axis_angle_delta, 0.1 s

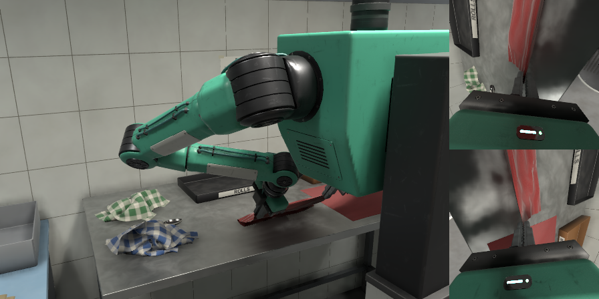R 357 -211 78, 57 0 -82, 82 0 57, 2. L 354 60 79, 58 -1 -82, -82 -1 -58, 7. Base. Camera -508 642 567, 85 -46 -27, -48 -87 -3

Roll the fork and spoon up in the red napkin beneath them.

right position: -0.5 0.0 -1.0; rotation: -0.89 0.26 -0.38 0.1; gripper: 0.5
left position: -0.4 0.1 -1.0; rotation: 0.77 0.40 0.51 0.1; gripper: 0.7
